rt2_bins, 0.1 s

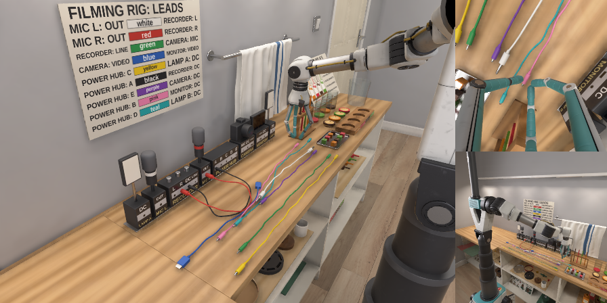R 519 -589 54, 0 0 -100, 100 2 0, 12, tips 0 -24 200, 6 3 200, -6 3 200. Base. Camera 48 555 600, 52 -72 -46, -81 -59 0

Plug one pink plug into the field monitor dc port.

0 128 128 120 128 128 129 238 128 128 128 128 128 128 128 128 128 128 128 128
